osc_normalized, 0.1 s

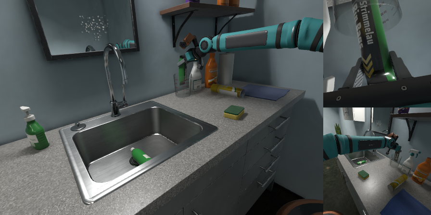R 938 27 383, 88 3 -48, -3 100 0, 50. Camera 175 766 523, 75 -54 -38, -61 -79 -7

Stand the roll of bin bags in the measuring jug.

[0.000, 0.000, -0.060, 0.000, 0.000, 0.000, 0.27]
